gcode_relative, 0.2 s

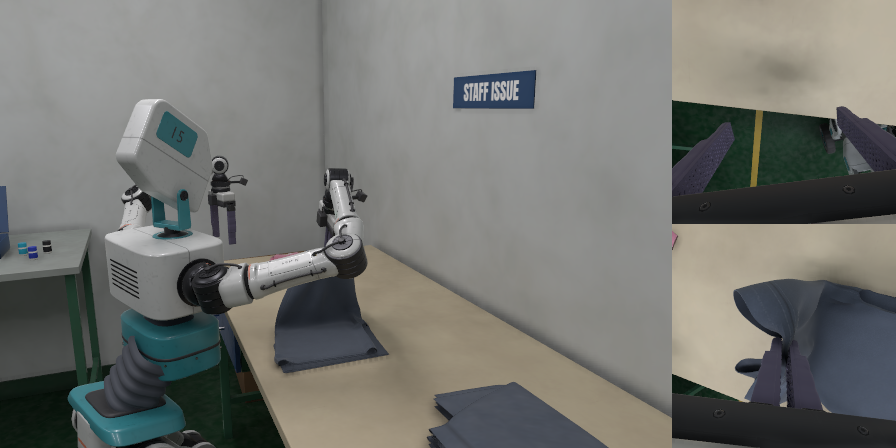R 474 -157 997, 13 30 -94, -36 -88 -33, 7. L 438 366 981, 0 -1 -100, -13 -99 1, 128. Base. Camera -563 -1328 1441, 66 72 -21, 74 -68 -2

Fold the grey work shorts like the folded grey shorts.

T1 G91 G1 X-10.0 Y-25.2 Z7.3 A4.9 B-1.7 C0.1 S5.0
